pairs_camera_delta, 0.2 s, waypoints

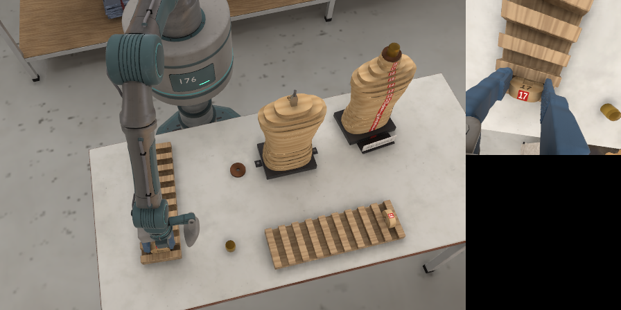R -189 261 1282, 5 47 88, 99 -15 3, 54. Base. Camera 1283, -5 -48 -88

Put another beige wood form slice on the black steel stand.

position x=-2 y=+0 z=+0 rotation rx=-0.4 ry=+0.4 rz=-0.4 grip=-10 | base forward=+0 left=+0 turn_left=+0.0
